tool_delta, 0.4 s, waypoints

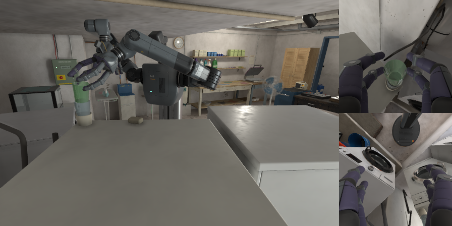R -394 116 1202, 0 100 0, 92 0 -38, 151, tips 22 -87 176, 22 87 176, -22 87 176, -22 -87 176. L -355 106 731, -65 49 -58, -72 -17 67, 53, tips 22 36 176, 22 -36 176, -22 -37 176, -22 37 176. Camera 1655, 0 31 95, 100 -1 0

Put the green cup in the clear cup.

L497504501503500505499t500501500i500500500m500509499r500491498
